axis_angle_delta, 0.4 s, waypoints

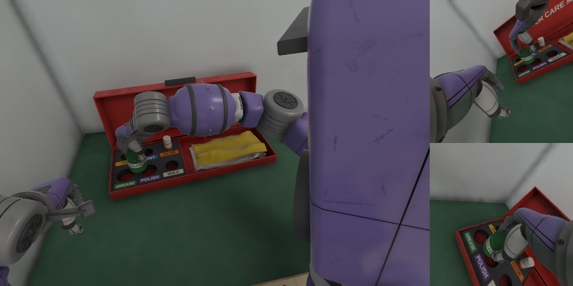R 643 118 104, 5 2 -100, 97 24 5, 43, tips 15 14 124, 23 72 125, 6 72 125, -10 43 56. L 509 285 142, 9 -2 -100, -98 17 -9, 43, tips 14 -17 124, 21 -76 125, 4 -76 125, -13 -77 122. Base. Camera 163 197 550, 58 -45 -68, -61 -79 0

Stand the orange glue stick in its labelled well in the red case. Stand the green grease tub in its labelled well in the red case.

right position: 1.9 4.0 -1.7; rotation: -0.16 -0.44 -0.88 0.6; gripper: 2.8; thumb: 0.1 1.9 -0.3; index: -0.1 -0.9 -0.2; middle: -0.1 -1.1 -0.3; ring: 0.0 0.0 0.0
left position: 0.0 0.0 0.0; thumb: 0.0 0.0 0.0; index: 0.0 0.0 0.0; middle: 0.0 0.0 0.0; ring: 0.0 0.0 0.0
